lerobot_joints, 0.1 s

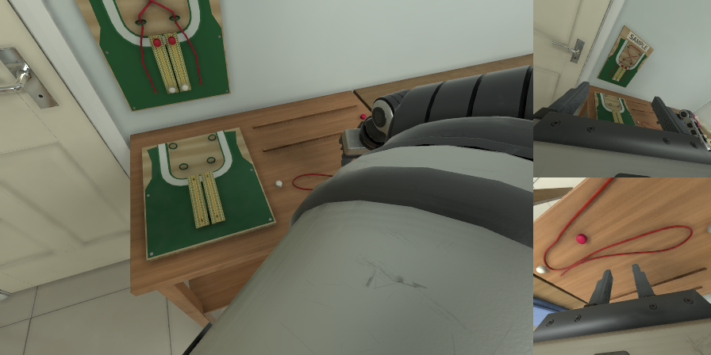R joints -34 16 53 124 33 -92 17, 178 -518 869, 20 -22 -95, 75 66 0, 35. L joints 5 39 -6 138 -104 43 0, 399 93 1147, 55 -83 -7, -78 -54 32, 110. Torso joints 476. Base. Head -52 52. Camera 87 -59 1342, 38 -48 -79, -78 -62 0
{"right_j1.pos": -34.1, "right_j2.pos": 16.4, "right_j3.pos": 53.0, "right_j4.pos": 124.3, "right_j5.pos": 33.1, "right_j6.pos": -92.2, "right_j7.pos": 17.3, "right_grip.pos": 32, "left_j1.pos": 5.5, "left_j2.pos": 39.1, "left_j3.pos": -5.6, "left_j4.pos": 137.9, "left_j5.pos": -103.6, "left_j6.pos": 43.3, "left_j7.pos": -0.3, "left_grip.pos": 100, "t1.pos": 475.6, "forward.pos": 0.0, "left.pos": 0.0, "turn_left.pos": 0.0, "pan.pos": -51.7, "tilt.pos": 52.0}

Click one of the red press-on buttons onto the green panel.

{"right_j1.pos": -40.0, "right_j2.pos": 10.9, "right_j3.pos": 59.1, "right_j4.pos": 125.7, "right_j5.pos": 36.5, "right_j6.pos": -88.8, "right_j7.pos": 13.2, "right_grip.pos": 32, "left_j1.pos": 5.5, "left_j2.pos": 39.1, "left_j3.pos": -5.6, "left_j4.pos": 137.9, "left_j5.pos": -103.7, "left_j6.pos": 43.4, "left_j7.pos": -0.2, "left_grip.pos": 100, "t1.pos": 475.6, "forward.pos": -0.1, "left.pos": 0.0, "turn_left.pos": 0.0, "pan.pos": -51.6, "tilt.pos": 51.9}
